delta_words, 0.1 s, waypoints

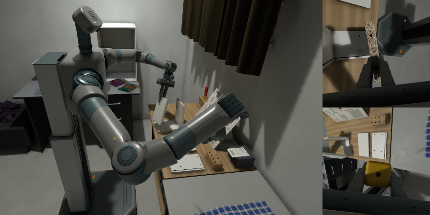R 205 518 680, -8 84 53, -1 53 -85, 42. L 25 697 1323, -24 93 -29, -86 -34 -38, 16. Base. Camera 909, 2 50 87, 100 -4 0

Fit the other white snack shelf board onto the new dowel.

R up 1 away 1 tipaway 0 close 10 L right 16 up 8 near 13 tipaway 12 cw 6 tipright 11 close 16 B500500500
